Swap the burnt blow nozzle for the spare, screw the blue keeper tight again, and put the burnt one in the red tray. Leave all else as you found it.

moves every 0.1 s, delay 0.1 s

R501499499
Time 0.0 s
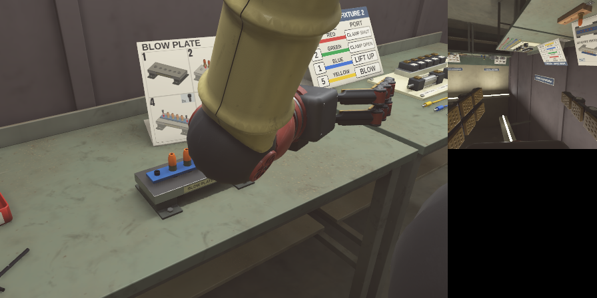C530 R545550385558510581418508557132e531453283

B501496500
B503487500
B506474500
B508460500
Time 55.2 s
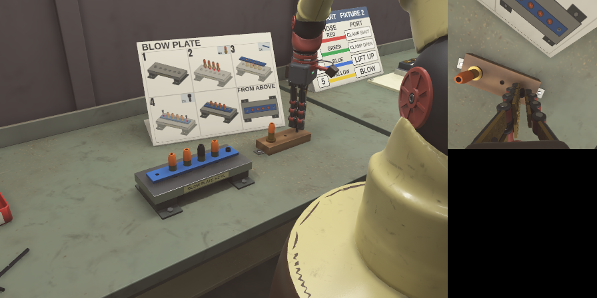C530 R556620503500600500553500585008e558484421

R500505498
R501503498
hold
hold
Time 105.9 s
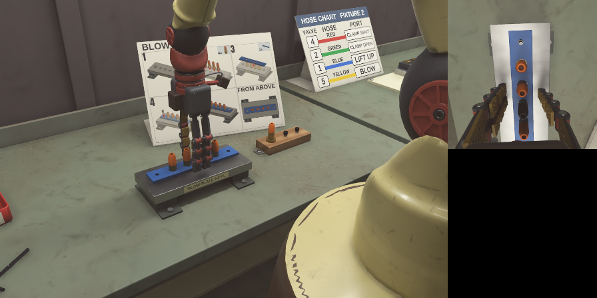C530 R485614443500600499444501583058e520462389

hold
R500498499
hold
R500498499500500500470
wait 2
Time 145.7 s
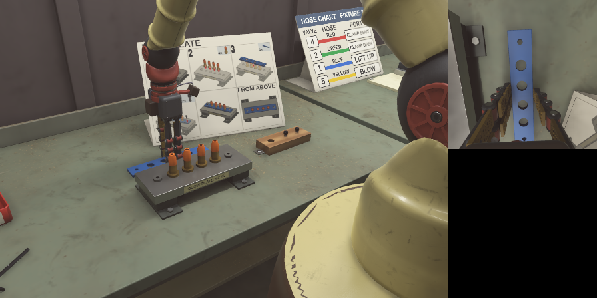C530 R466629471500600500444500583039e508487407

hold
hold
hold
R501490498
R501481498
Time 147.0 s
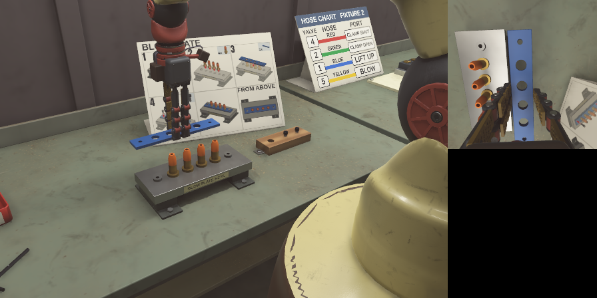C530 R476601458499600501444499583039e519461391

R525488466499499499500
R522494470
R516501477
R511504484
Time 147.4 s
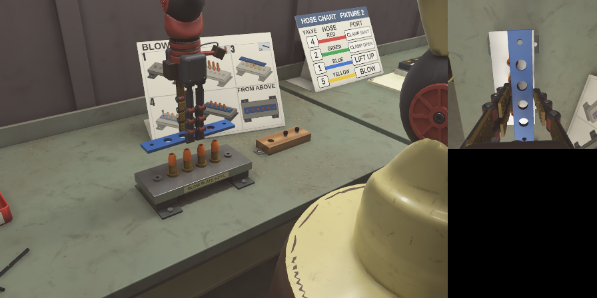C530 R484599445500600500444500583039e524454384

R506505491
R504504495
hold
hold
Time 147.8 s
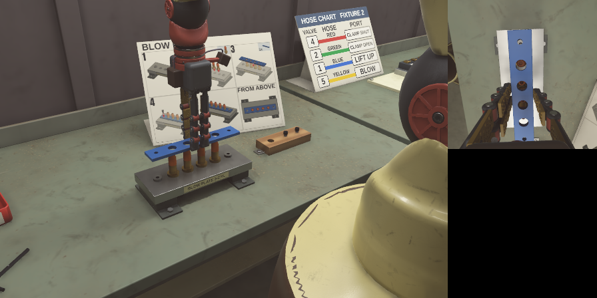C530 R486601443500600500444501583039e524454383

hold
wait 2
R499502498
R499506497
R499509497
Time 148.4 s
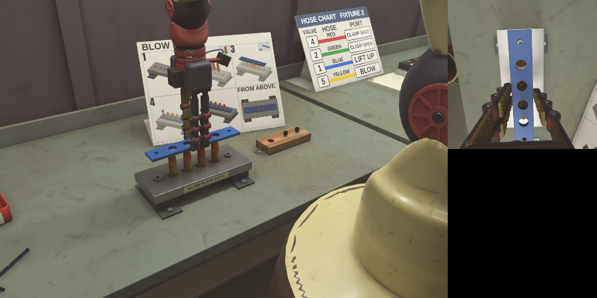C530 R485602443500600500444501583039e523455384

R500508499
R500508499
R501509499
R501512499
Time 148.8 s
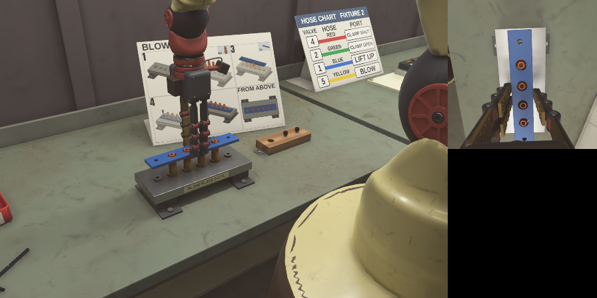C530 R485607443500600500444501583039e522458386

R501515499
R500515499
R500512499
R500508498
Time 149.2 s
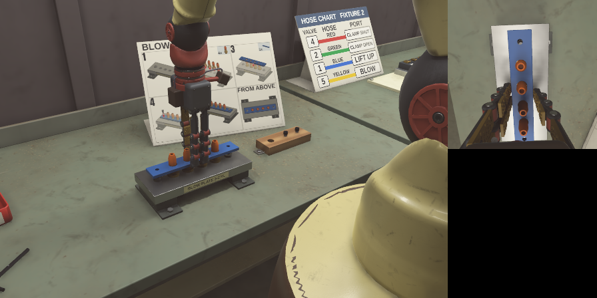C530 R485613443500600499444501583039e520462389

R501504498
R501501499
hold
hold
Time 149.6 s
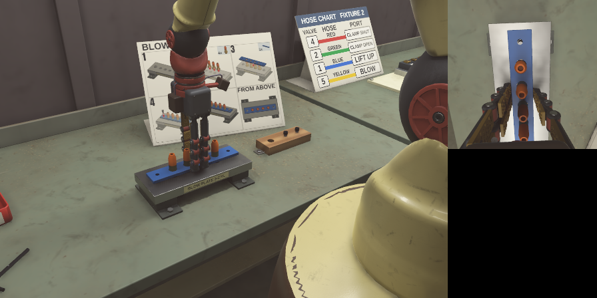C530 R485615443500600500444500583039e520462389

R501500499500500500515
R501499499
R501498499
hold
hold
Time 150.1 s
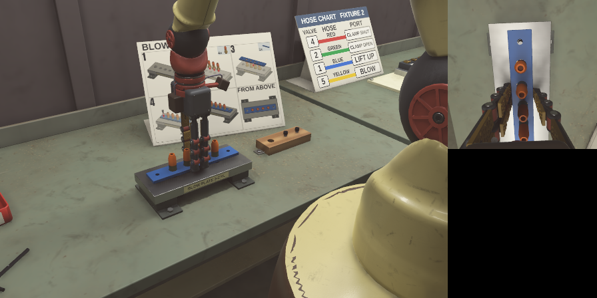C530 R485615443500600500444501583044e520462389

hold
hold
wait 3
R500489499501500500478
R500480499
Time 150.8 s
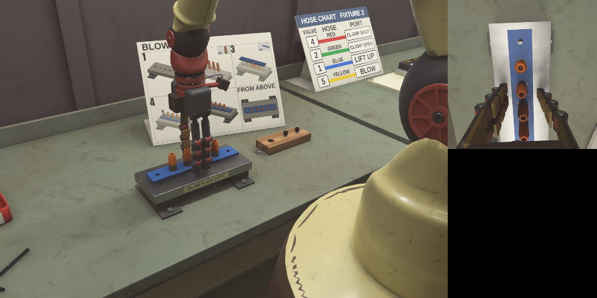C530 R485615443500600500444501583054e520462388

R500472499
R502472498
R504473502500501501500
R508476506502503502500
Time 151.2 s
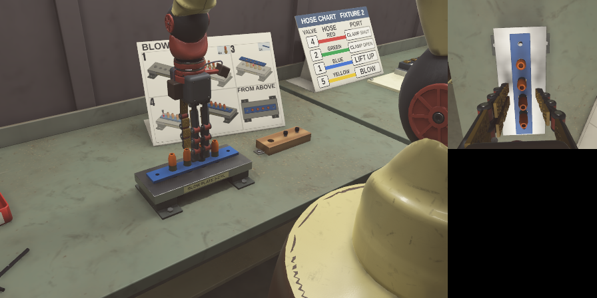C530 R485604443500600501444499583042e524455384

R517481515507506505500
R526486524513509508500
R535490532518512511500
R540492537520516513500
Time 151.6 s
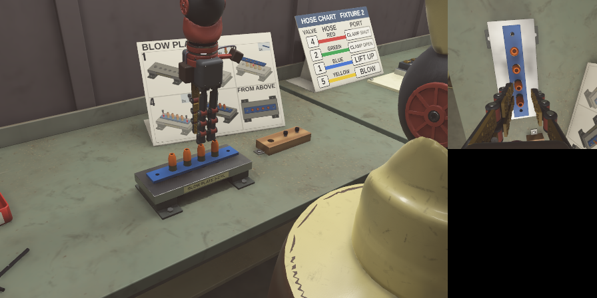C530 R493598450493599514453485587032e533450379

R543495540515519510500
R543498540508520506500
R543502541503521504500
R544504540500521504500
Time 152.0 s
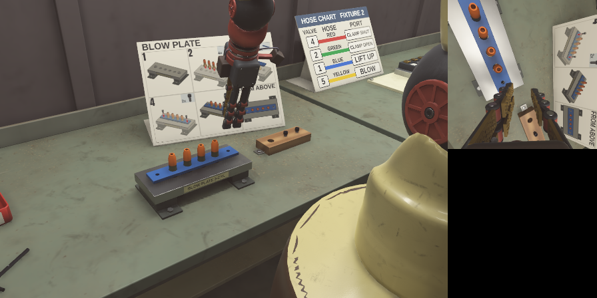C530 R510597466487593533479465591032e542451382

R545504540499522504500
R545505539498521503500
R544507537490520500500
R542509535481518497500
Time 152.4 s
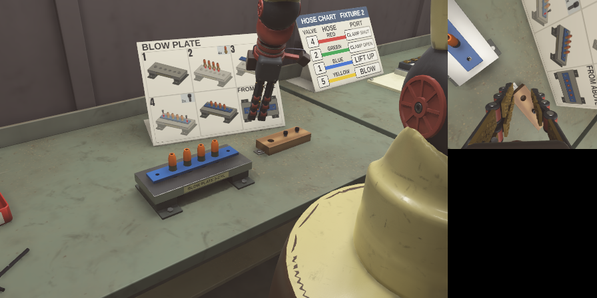C530 R528600482492594533508467594032e548456393

R537511532478515496500
R531513526479512496500
R524511518486508497500
R517508512492505498500
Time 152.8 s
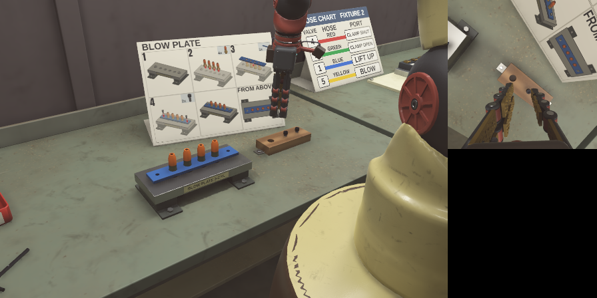C530 R543605494499600505527496596032e552469411

R509505505497503499500
R505504502
hold
hold
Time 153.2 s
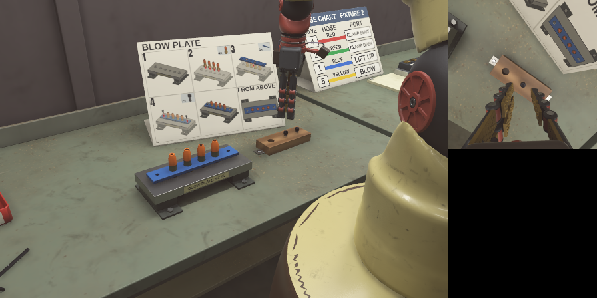C530 R547608497500600500530500595032e553473414

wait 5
R500498498
hold
hold
hold
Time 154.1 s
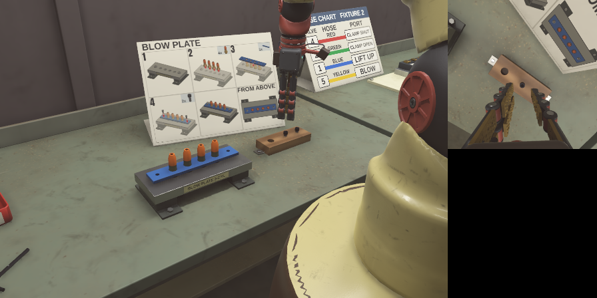C530 R547608497500600500530500595032e553473414

R500505498500500500490
R500513498
R500522498
R500524499
R500521498
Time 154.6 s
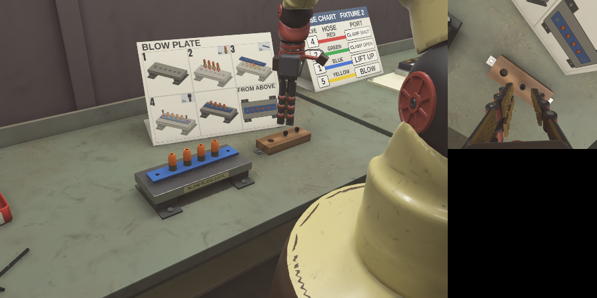C530 R547614497501600499530500595028e552478417

R500514499
R500508498
R501505499
hold
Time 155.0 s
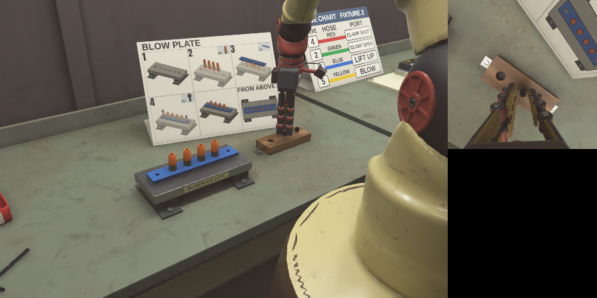C530 R546621497501600500530500595022e552481419

hold
hold
R500498498500500500478
hold
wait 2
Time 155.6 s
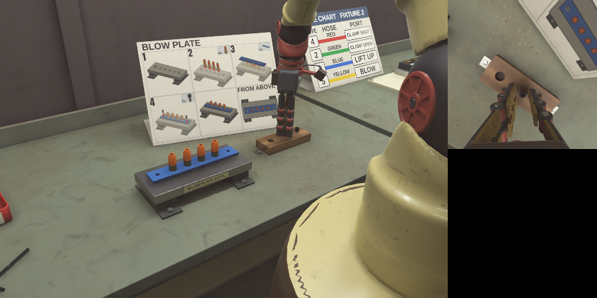C530 R547621497501600500530500595022e552481419

hold
hold
hold
hold
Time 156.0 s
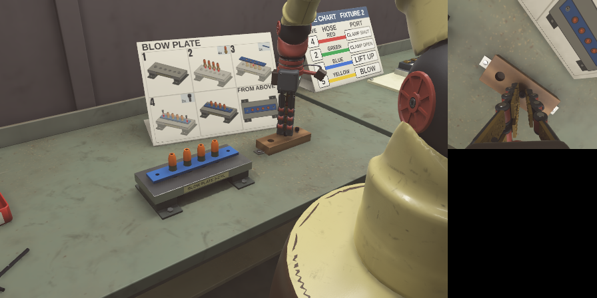C530 R547621497500600500530500595011e552481419

hold
hold
hold
hold
